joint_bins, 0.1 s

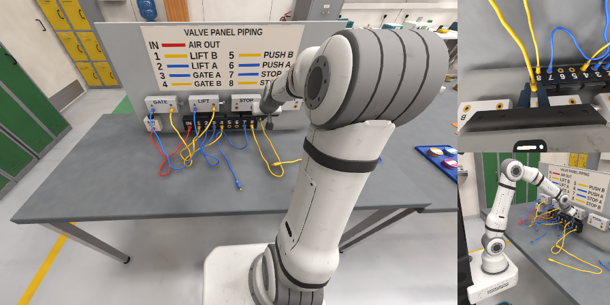R joints 5 12 112 10 22 -14, 635 -37 165, 58 1 -82, -2 100 0, 13. Torso joints 405. Base. Head -3 46. Camera 4 145 597, 70 -4 -72, -6 -100 0

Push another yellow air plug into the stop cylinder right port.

125 128 125 121 131 138 0 128 128 128 128 128 128
